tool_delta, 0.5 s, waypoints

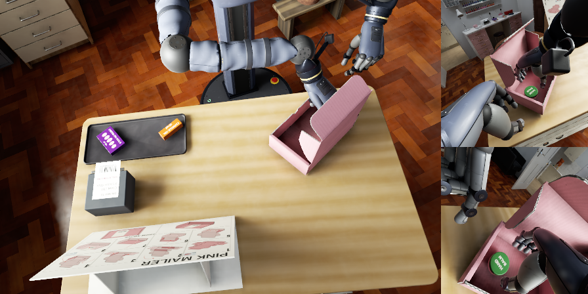R 219 863 534, 0 100 0, 69 0 -73, 63, tips 15 8 124, 21 86 125, 4 86 125, -12 86 122, -28 88 109. L 291 806 646, -38 93 -3, -7 0 100, 12, tips 15 -27 124, 15 -66 126, 6 -43 74, -10 -40 66, -21 -39 59. Camera 943, -9 89 44, 99 10 0

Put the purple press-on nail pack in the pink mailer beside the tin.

R459411457500500500515t500493500i500507500m500507500r500507500l501507497 L500500500500500500501t500500501i500500499m500500500r500500501l500500500
